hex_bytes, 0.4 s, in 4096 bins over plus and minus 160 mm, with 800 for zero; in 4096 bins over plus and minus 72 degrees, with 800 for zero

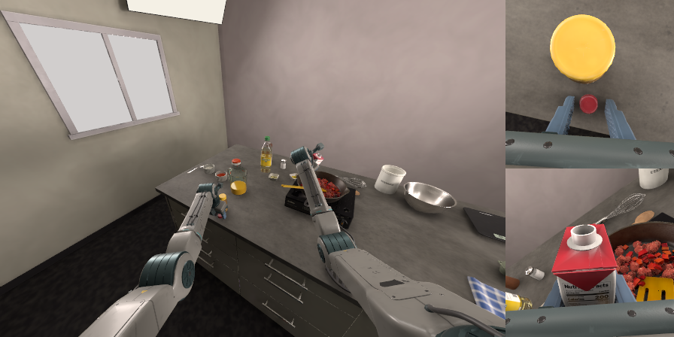R 308 435 770, 51 57 64, 56 35 -75, 45. L -170 653 630, 12 96 27, 92 0 -40, 42. Camera 669, 0 51 86, 100 0 0

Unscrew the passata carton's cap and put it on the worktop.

76A78E7BC85D6C993EA4A7FD7F278C8008008008B0
